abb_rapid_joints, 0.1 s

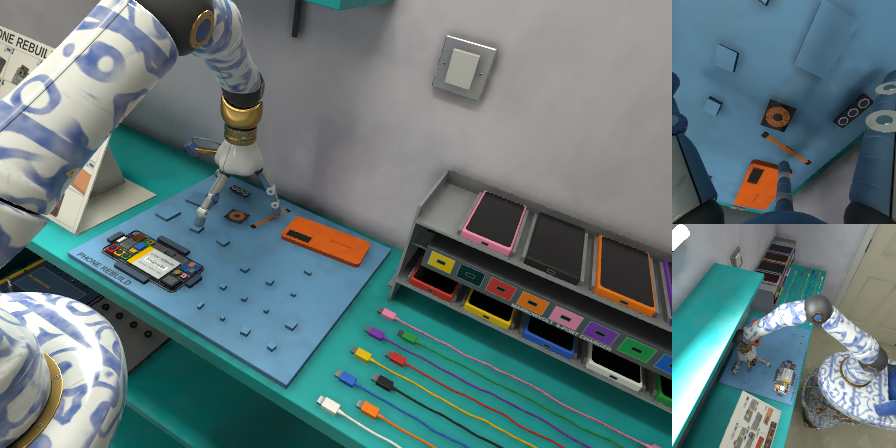R joints 5 48 22 83 -20 53 23, 596 84 843, 0 0 -100, 100 -1 0, 142, tips 0 -109 129, 93 54 132, -71 41 147. Torso joints 504. Base. Camera -34 -390 1375, 76 30 -57, 47 -87 17
MoveAbsJ [5.4,48.4,22.2,82.7,-20.5,53.0,22.7], vmax, fine, tool0;
g_MoveTo 142.1;
Set_thumb [0.0,-108.8,128.8];
Set_index [93.2,53.8,131.8];
Set_middle [-70.9,41.0,146.7];
Set_torso [503.7];
Set_base [0.0,0.0,0.0];

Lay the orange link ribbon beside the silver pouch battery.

MoveAbsJ [5.6,48.2,22.2,83.1,-20.7,52.5,22.4], vmax, fine, tool0;
Set_thumb [0.0,-89.8,142.8];
Set_index [72.2,41.8,145.8];
Set_middle [-68.9,40.0,146.7];
Set_base [-0.1,0.1,0.0];
